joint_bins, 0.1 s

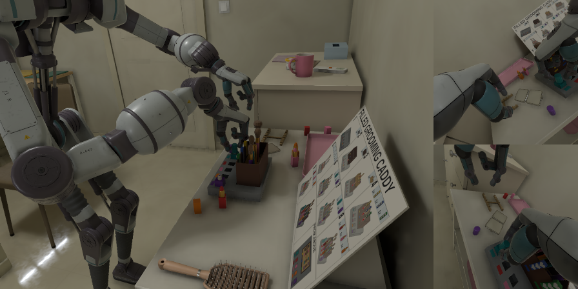R joints 51 25 -55 109 31 -69 22, 606 83 79, -1 5 -100, 77 64 2, 12, tips 22 35 153, 23 80 155, 9 55 82. L joints 32 65 -36 129 22 -54 52, 592 267 154, 22 -4 -97, -96 17 -23, 18, tips 21 -31 153, 23 -84 154, 9 -54 93. Torso joints 517. Base. Camera 864 -794 528, -31 84 -44, 95 31 -7

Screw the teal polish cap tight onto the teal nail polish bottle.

138 130 122 118 160 133 88 28 128 128 128 128 128 128 128 127 129 128 128 128 128 128 128 128 39 128 128 128 128 128 128 128 128 128 128 128 128 128
